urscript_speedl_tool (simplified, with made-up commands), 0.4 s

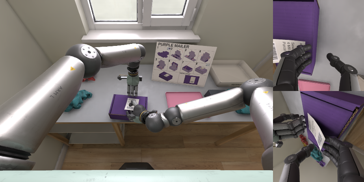R -31 596 330, -45 64 62, 7 72 -69, 21, tips 0 -21 145, 23 19 147, 0 18 147, -23 19 146. L -22 627 480, -2 99 -14, 9 14 99, 42, tips 0 32 145, 23 -27 147, 0 -28 147, -23 -26 147. Base. Head 0 52. Camera 1479, 0 79 61, 100 0 0

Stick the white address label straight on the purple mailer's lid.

right: speedl(in_tool([0.006, -0.005, 0.017, -0.05, -0.03, 0.00]), a=5)
right: rq_move(209)
right: set_thumb([0.000, 0.000, 0.000])
right: set_index([0.000, 0.000, 0.000])
right: set_middle([0.000, 0.003, -0.003])
right: set_ring([0.000, 0.000, 0.000])
left: speedl(in_tool([0.000, -0.055, -0.028, 0.00, 0.01, 0.02]), a=5)
left: rq_move(166)
left: set_thumb([0.000, 0.000, 0.000])
left: set_index([0.000, -0.009, 0.000])
left: set_middle([0.000, -0.003, 0.001])
left: set_ring([0.000, -0.011, 0.000])
set_base([0.000, 0.000, 0.000])
set_head([0.00, 0.00])
